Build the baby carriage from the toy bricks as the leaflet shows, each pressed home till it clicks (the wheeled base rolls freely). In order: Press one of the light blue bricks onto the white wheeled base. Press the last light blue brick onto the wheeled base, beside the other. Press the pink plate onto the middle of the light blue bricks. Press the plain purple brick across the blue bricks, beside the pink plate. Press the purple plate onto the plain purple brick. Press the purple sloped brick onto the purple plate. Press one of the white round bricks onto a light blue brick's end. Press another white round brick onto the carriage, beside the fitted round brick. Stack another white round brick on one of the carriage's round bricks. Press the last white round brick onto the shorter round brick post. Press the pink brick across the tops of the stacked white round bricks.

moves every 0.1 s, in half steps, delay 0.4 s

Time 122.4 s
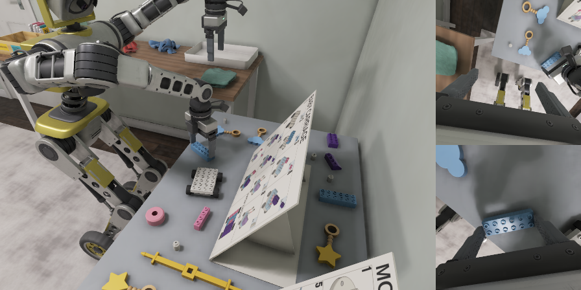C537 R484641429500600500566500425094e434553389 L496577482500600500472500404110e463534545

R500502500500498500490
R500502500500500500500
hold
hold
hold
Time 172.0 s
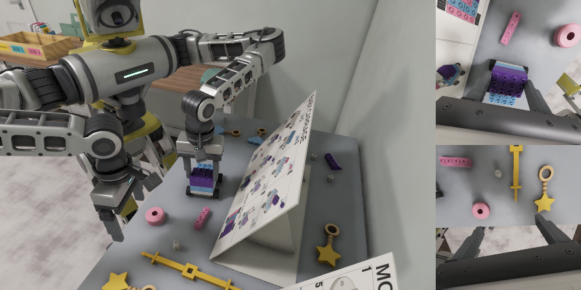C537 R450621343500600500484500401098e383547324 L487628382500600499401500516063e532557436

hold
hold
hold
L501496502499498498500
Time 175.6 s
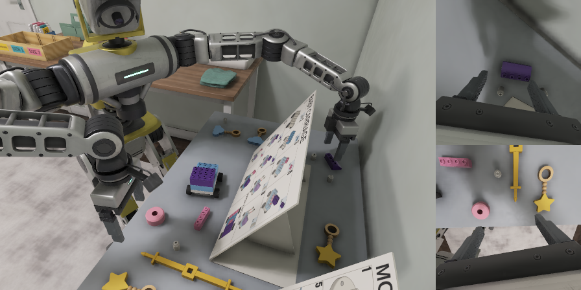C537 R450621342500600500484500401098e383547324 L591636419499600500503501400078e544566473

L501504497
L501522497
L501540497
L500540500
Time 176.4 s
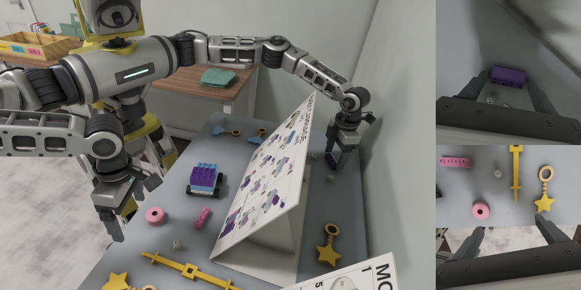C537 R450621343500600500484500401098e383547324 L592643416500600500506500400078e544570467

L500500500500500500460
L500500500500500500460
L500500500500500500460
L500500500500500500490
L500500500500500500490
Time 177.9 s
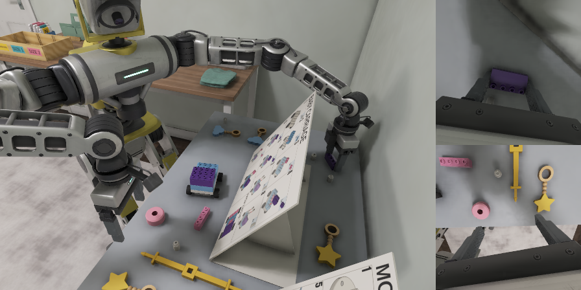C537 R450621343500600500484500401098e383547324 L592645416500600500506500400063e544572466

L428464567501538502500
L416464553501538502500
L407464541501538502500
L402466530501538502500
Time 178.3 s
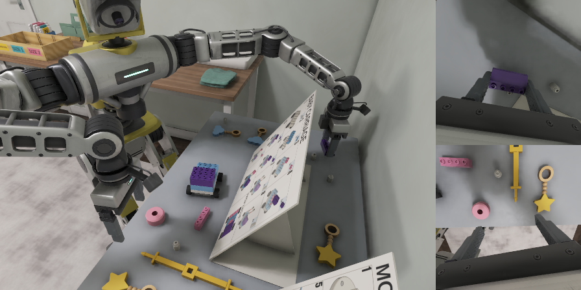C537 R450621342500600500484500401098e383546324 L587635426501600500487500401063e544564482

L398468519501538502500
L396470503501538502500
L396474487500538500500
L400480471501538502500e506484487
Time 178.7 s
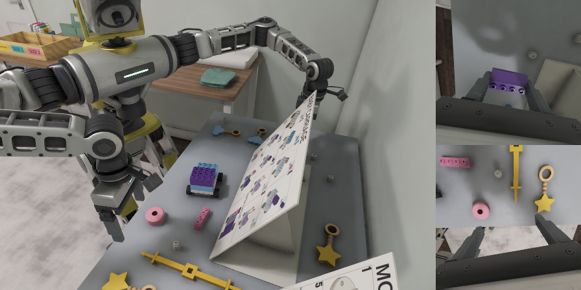C537 R450621343500600500484500401098e383546324 L569627438501600500460500408063e538563503

L403482457501538502500e516474464
L408486442501538502500e525472443
L413490433500538500500e527468422
L417494427500538500500e526466408
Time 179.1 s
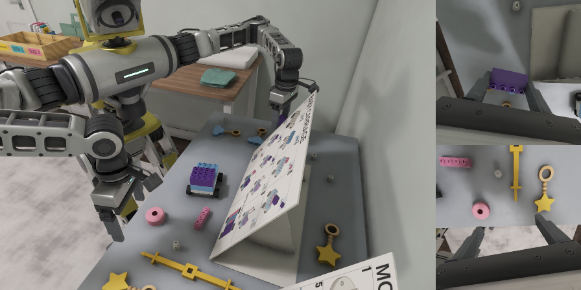C537 R450621343500600500484500401098e383546324 L547621439501600500436500424063e534564510

L422496423501538502500e520466399
L426498422501538502500
L429498418498538501500
L430500416498538501500
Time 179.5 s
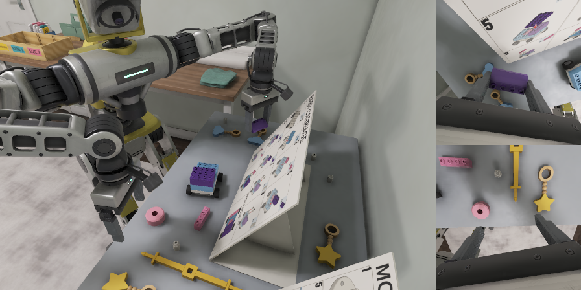C537 R450621343500600500484500401098e383546324 L527618428501600500417501445063e539558498

L430502416498536501500
L430504416498536501500e477490389
L433506417500538500500e467492390
L437512422500536500500
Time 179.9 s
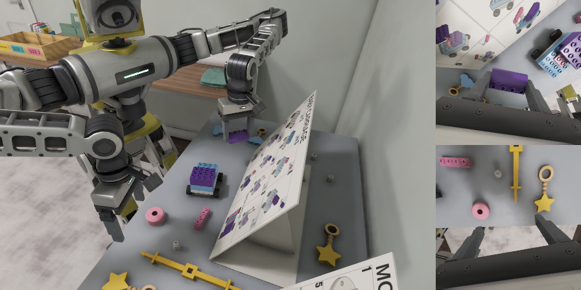C537 R450621343500600500484500401098e383547324 L510617411501600500404501471063e542552474

L444520434498530501500
L467524459498520501500
L487522484498510501500
L498514494
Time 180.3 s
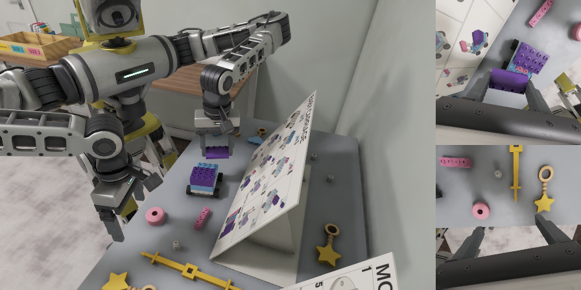C537 R450621343500600500484500401098e383546324 L495618392501600500400501499063e537550449

L500506500
hold
hold
L501500502502502499500
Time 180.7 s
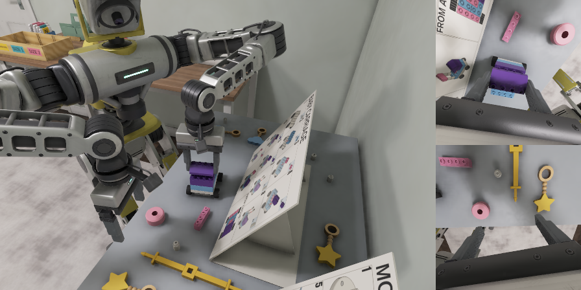C537 R450621343500600500484500401098e383547324 L487622382500600500401500515063e532553437

L501502502
L501504502
L501508502
L500508500
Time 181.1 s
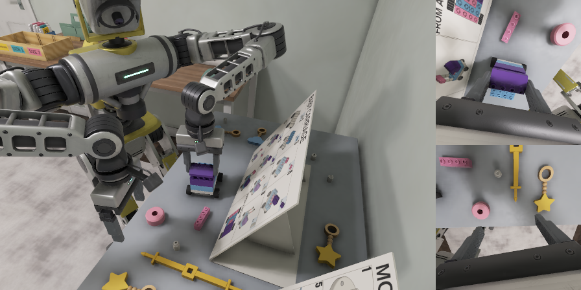C537 R450621343500600500484500401098e383547324 L487623382500600500401500516063e532553437

L500508500
hold
hold
hold
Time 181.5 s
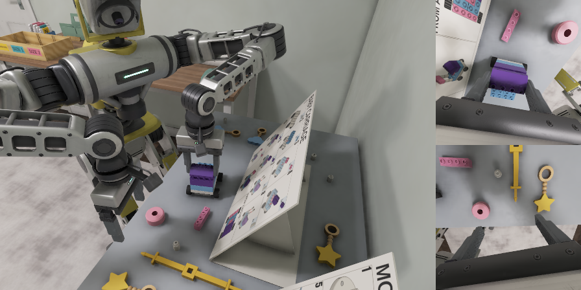C537 R450621343500600500484500401098e383547324 L487625383500600500401500516063e532554437

hold
L500506500
L500512500
L500516500
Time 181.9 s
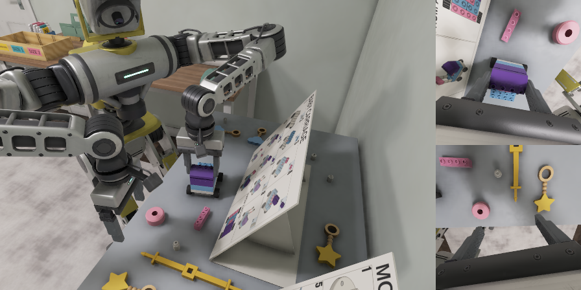C537 R450621343500600500484500401098e383547324 L487625383500600500401500516063e532554437

L501520502
L501526502
L501530504
hold
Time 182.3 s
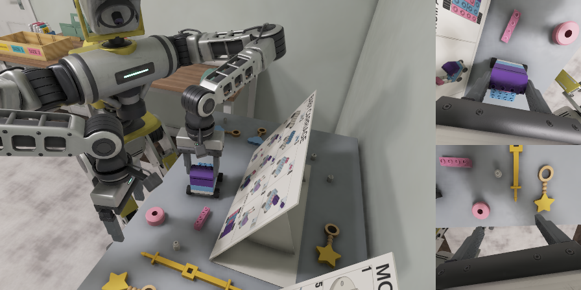C537 R450621343500600500484500401098e383547324 L487625383500600500401500516063e532555437

hold
hold
L501512504
L501502504
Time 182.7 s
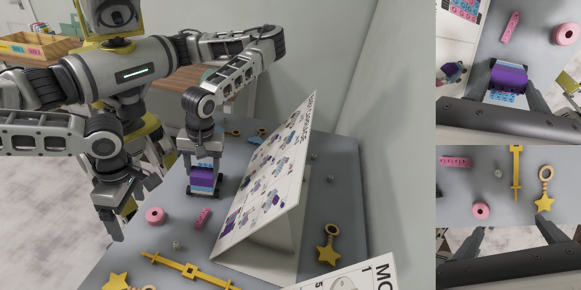C537 R450621343500600500484500401098e383547324 L487626382500600499401500516063e532555436

L501500502
L500500500500500500510
hold
hold
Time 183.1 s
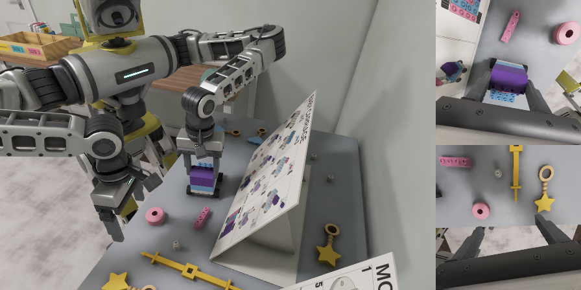C537 R450621343500600500484500401098e383547324 L487626383500600500401500516063e532555436

hold
L500496500
L500474500500498500500
L503454501498494501500e498470512
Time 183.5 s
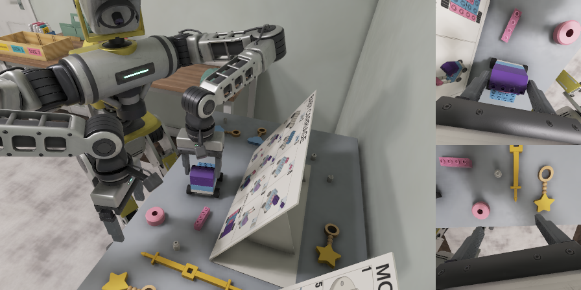C537 R450621343500600500484500401098e383547324 L487626383500600500401500516073e532555437

L513456512498482501500
L521468522496470501500
L528478528497464503500
L531482529497462503460
L533486530496462501460
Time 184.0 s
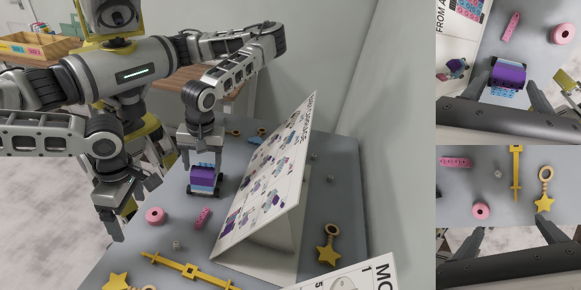C537 R450621342500600500484500401098e383547324 L487621383500600500401500514073e532552438

L534488532496464501460
L534488532497464503487
L534490532497464503500
L534490532497464503500
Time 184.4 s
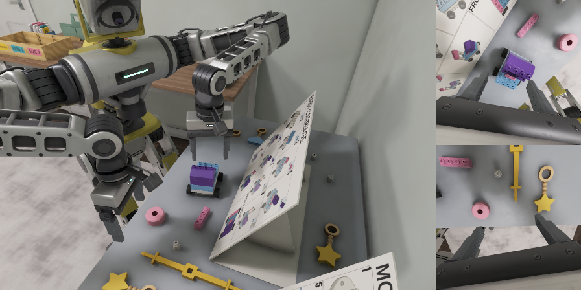C537 R450621343500600500484500401098e383547324 L493615388499600497401499489073e536549447

L534490532497464503500e507494555
L534490532497462503500
L535490534498462505500
L537492533498464505500
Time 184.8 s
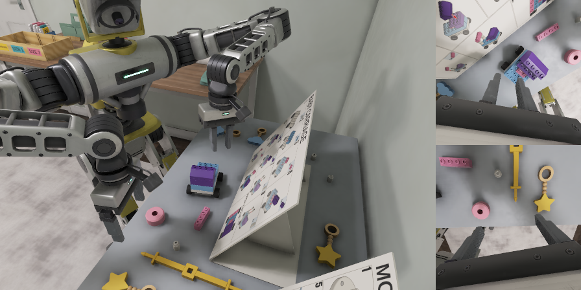C537 R450621343500600500484500401098e383547324 L501612395498600494408496462030e539548460

L537492533498464505500
L537492533498464505500
L537492535498464505500
L537492535498464505500
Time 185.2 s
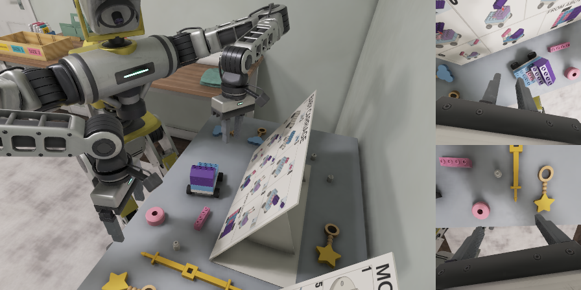C537 R450621343500600500484500401098e383546324 L508610402497599490422492438030e541548472

L537490535498464505500
L539490534497464508500
L542492535497464508500
L542492535498464507500e486512551
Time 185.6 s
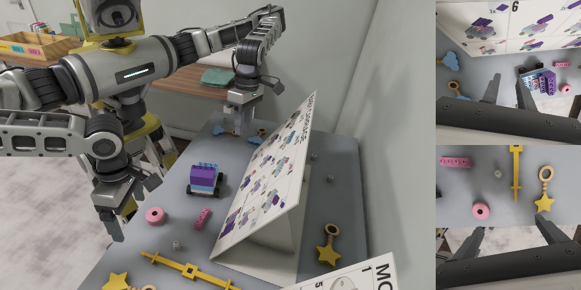C537 R450621343500600500484500401098e383547324 L516608410496599487442487419030e541551485

L544490534498464507500e484512547
L546490534497464508500e484516545
L547490533497464508500
L549490532498464507500
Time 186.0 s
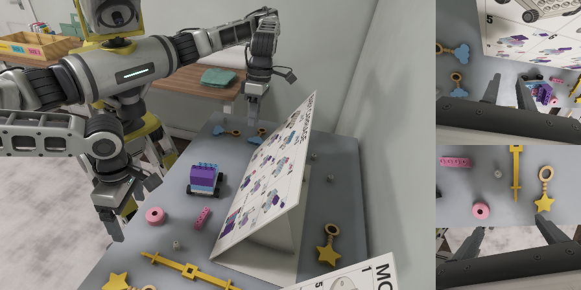C537 R450621343500600500484500401098e383547324 L525606417495599484467483407030e539555498

L551490531498464507500
L554490528497464510500
L559490524496464510500
L564490515497466510500
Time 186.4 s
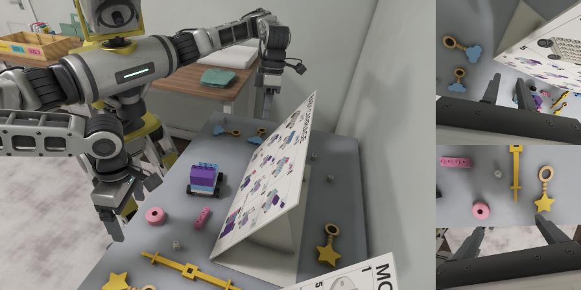C537 R450621343500600500484500401098e383546324 L535604425494598480495480402030e535558508

L567492506497466510500
L567498489498464512500
L565506474498464512500
L562516460496466510500
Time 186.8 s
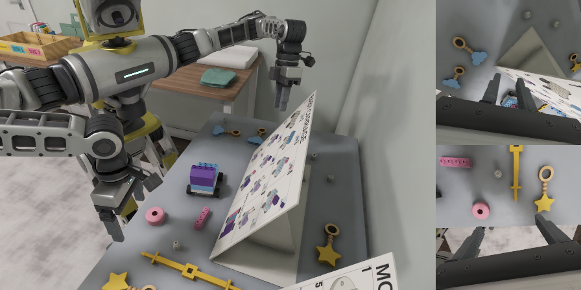C537 R450621343500600500484500401098e383546324 L547602431493597476523478405030e533562513

L556526452496466510500e518482454
L550534446496466512500e520484447
L545538439496466512500e522500442
L540548437497466514500e521506438
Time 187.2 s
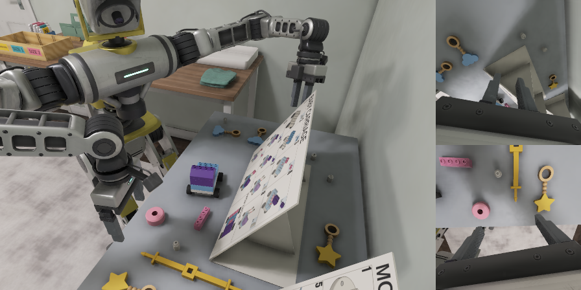C537 R450621343500600500484500401098e383546324 L561601429491596472549480415030e535560509

L534554435495466515500
L532558434495466515500
L531564436495466515500
L528574441495466515500
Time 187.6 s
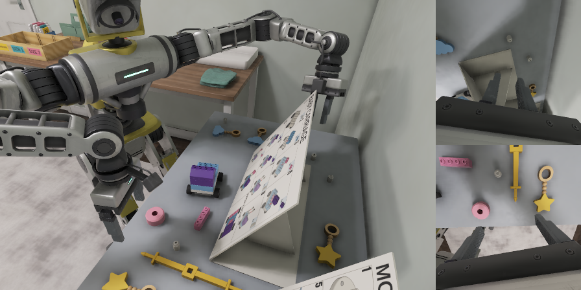C537 R450621343500600500484500401098e383546324 L572608418490594467571484432030e540558497

L523578450495468515500
L515570466496474512500
L506554483497482510500
L502528493498490505500
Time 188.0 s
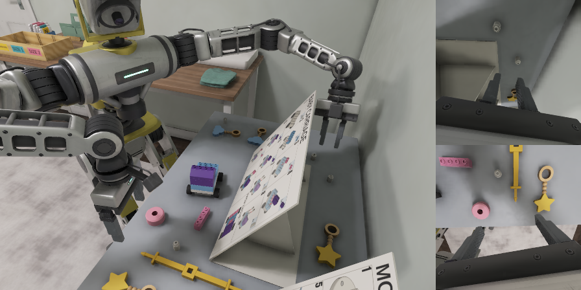C537 R450621343500600500484500401098e383547324 L580621404488592462588492453030e543562482

L501510497
L500500500
hold
hold
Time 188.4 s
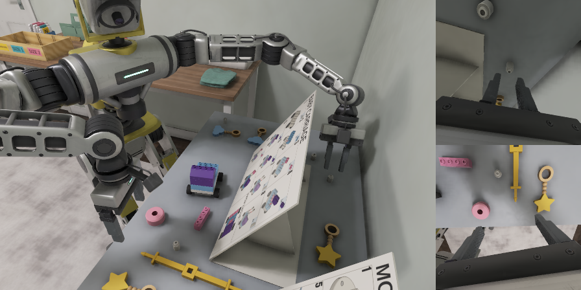C537 R450621343500600500484500401098e383547324 L583636396487589457596500471030e544570473

hold
L500516500
L498532501
L498532501
L500522500
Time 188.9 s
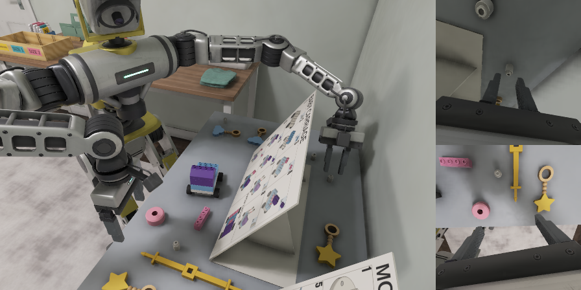C537 R450621343500600500484500401098e383547324 L584637396487589456596500472030e544571473

L500512500
hold
hold
L501500502500500500470
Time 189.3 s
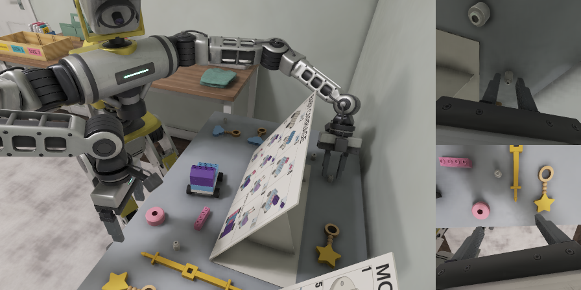C537 R450621343500600500484500401098e383547324 L583642396487589456596500472030e544573472

hold
hold
L500500500
hold
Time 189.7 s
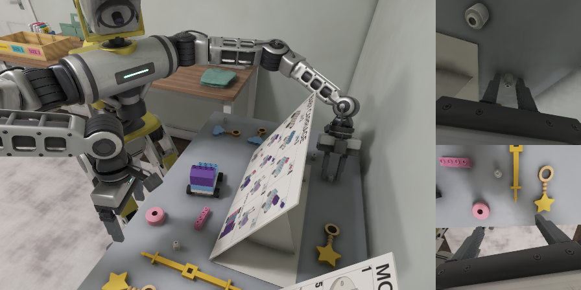C537 R450621343500600500484500401098e383547324 L583643396487589456596500472030e544574471

hold
R512498515508500499460 L492478512501496502500
R527496530516500498460 L483458528502494506500
R540494547524500495460 L468452554503490507500e496462571
R550492556532500494460 L452460575504488511500e488466595
R552490561535500495460 L445468589504488511500e479478605
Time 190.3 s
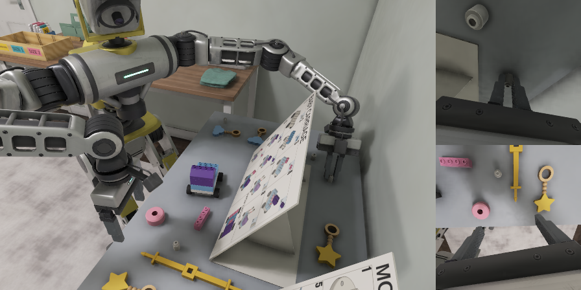C537 R450621343500600501484501401095e383547324 L583643396487589456596500472014e544574472

R554490560534500493475 L441474590504490511500e470486604
R554490560534500493500 L438474587504492511500
R552490561535502495500 L432472583504494509500
R552490561535502495500 L424472575503498507500
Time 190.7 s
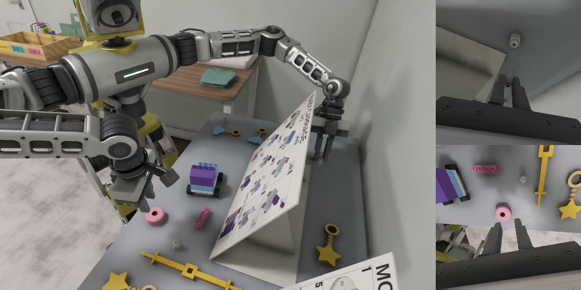C537 R459619353503598521485521403016e389547323 L575633409486589457598506481014e543567487

R553490558534500493500 L417468563502502506500
R553488557534500493500 L408470539504506505500
R553488557534500493500e542528503 L401474511503508503500
R550494556532500494500e543530505 L400480481500512500500
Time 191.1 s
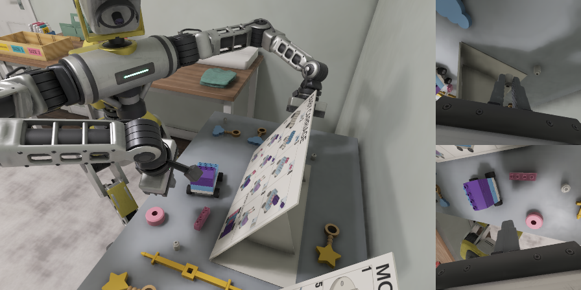C537 R471617367507589545485545412000e398552322 L561627428483589458598513487014e535566509

R544500551530500495500e538538504 L402488459497516499500
R528508532522500496500e520538501 L406494442497520499500
R514516514512502497500 L410496435497522497500
L414498431495526493500
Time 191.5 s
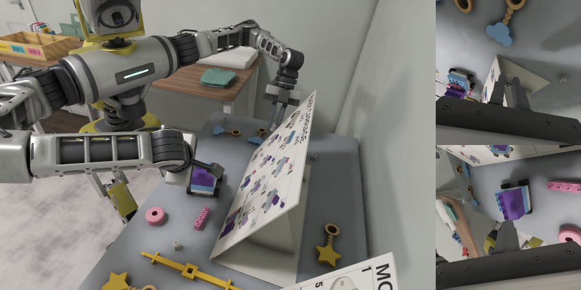C537 R482615379511575566488567426000e408559322 L541621434479590461597515483014e526570522

R500504500 L418500429495528493500e544464416
L420504428493530494500
L422508428493532492500
L426516433492532490500
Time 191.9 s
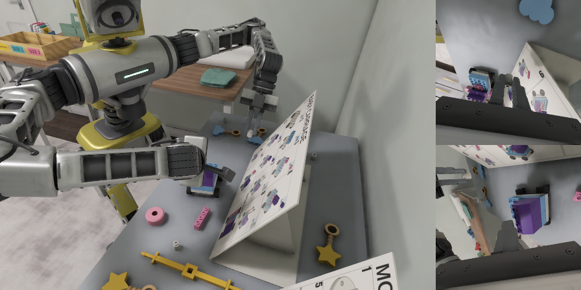C537 R488617386512564575489576436000e413566323 L521620421476589462594512468014e531567516

L436522441491528493500
L460524464494520496500
L485524484497510497500
L499516496
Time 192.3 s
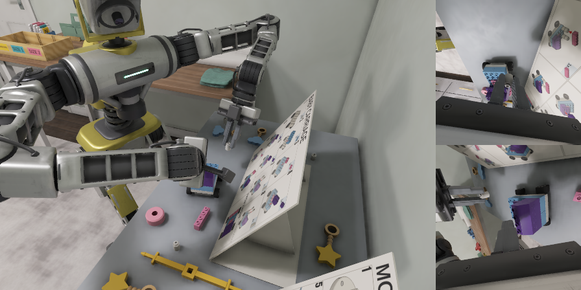C537 R488617386513565575489576436000e413566323 L503621406472590465584505446014e540560495

hold
hold
hold
R501506502 L503508501e499496498
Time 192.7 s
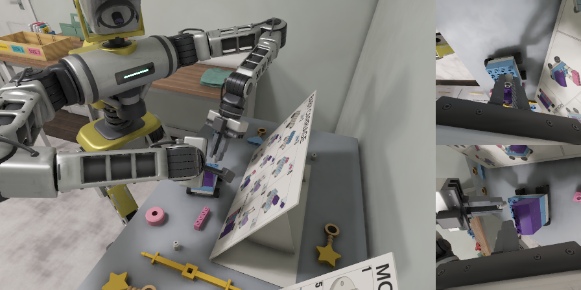C537 R488617386513565575489576436000e413566323 L496626399471589465577500436014e543560481

R501512502 L503516501
R501512502 L502516499
R501508502 L500510500
R500504500 L500504500
hold
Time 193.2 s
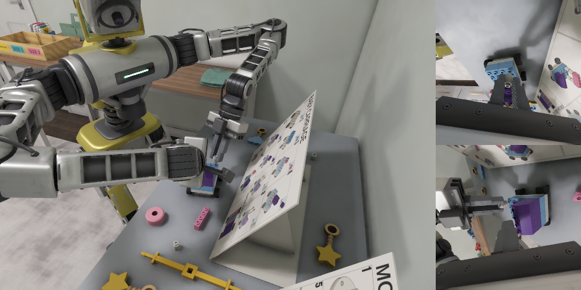C537 R488617386513565575489576436000e413566323 L496627399471589465577500436014e543560481

hold
hold
L499502503503500501500
hold
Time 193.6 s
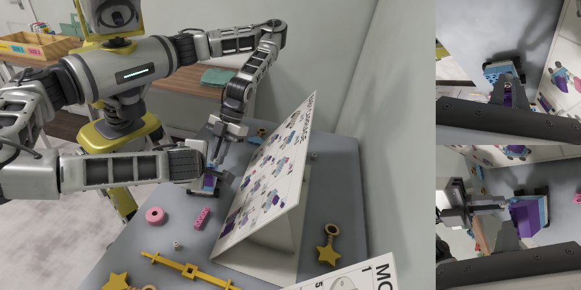C537 R488619386513565575490576436000e414567323 L496629399471589465577500436014e543561480

L498502501
hold
hold
hold
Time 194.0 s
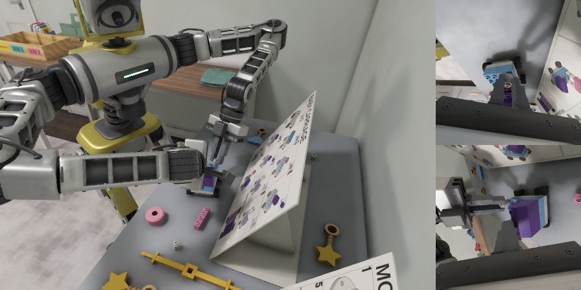C537 R488619386513564575490576436000e414567323 L496629399471589465577500436014e543561480

L501508502500500500500
L501512502
L501510502
hold
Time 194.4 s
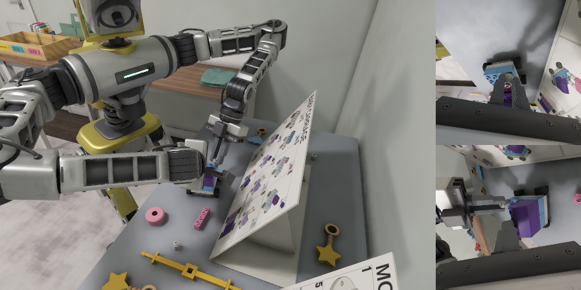C537 R488619386513564575490577437000e414567323 L496630399471589465577501436014e543561480

hold
L501504502
L500500500500498500510
hold
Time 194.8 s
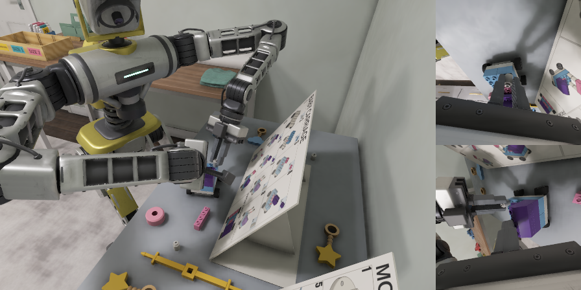C537 R488619386513564575490577436000e414567323 L496630399471589465577500436014e543561480

hold
hold
L501494502
L501474504501502502500
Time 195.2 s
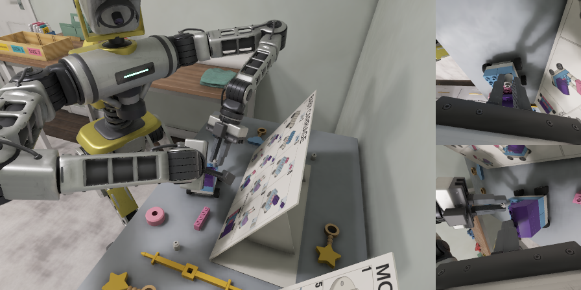C537 R488619386513564575489577437000e414567323 L496630399471589465577500437024e543561481

L504452511502504506500
L519446538503504514500
L531454567503508523506
L533476588501508523500
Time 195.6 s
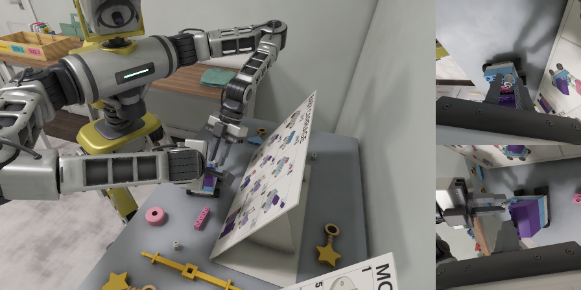C537 R488619386513564575489576436000e414567323 L496630399471589464578500437024e543561481

L529498596502508521500
L526516597502508516500
L521530597503508512500
L517538598501506508500
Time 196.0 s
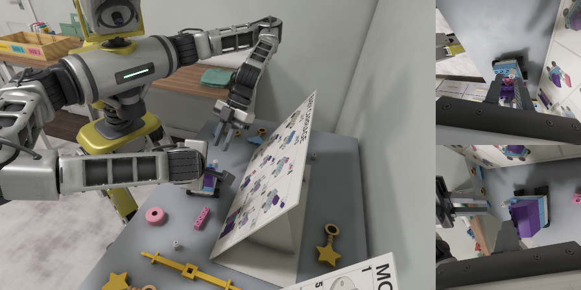C537 R488619386513564575489576436000e414567323 L500620408461586467575509434030e541562494

L513538598501504504500
L507536600501504497500
L504530602499504492500e406524578
L499524601499502486500e388530576
